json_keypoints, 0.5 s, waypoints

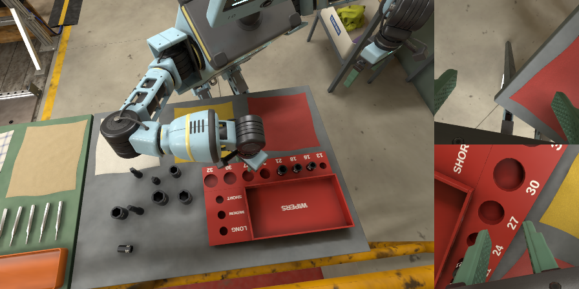R 486 -242 105, 0 1 -100, -98 -22 0, 38. L 477 222 202, 0 0 -100, 0 -100 0, 110. Base. Camera 655 -416 775, -37 18 -91, 55 84 -6
{"right": {"points": [486.3, -243.6, 225.4, 514.6, -236.1, 105.5, 458.3, -248.8, 105.3]}, "left": {"points": [477.4, 222.4, 322.0, 477.4, 157.3, 202.1, 477.3, 287.3, 201.9]}, "base": [0.0, 0.0, 0.000]}

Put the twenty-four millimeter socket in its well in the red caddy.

{"right": {"points": [379.7, -412.7, 219.9, 407.4, -408.7, 99.7, 350.0, -414.8, 100.1]}, "left": {"points": [477.4, 222.5, 321.7, 477.4, 157.5, 201.7, 477.3, 287.5, 201.7]}, "base": [-0.1, 0.0, 0.000]}
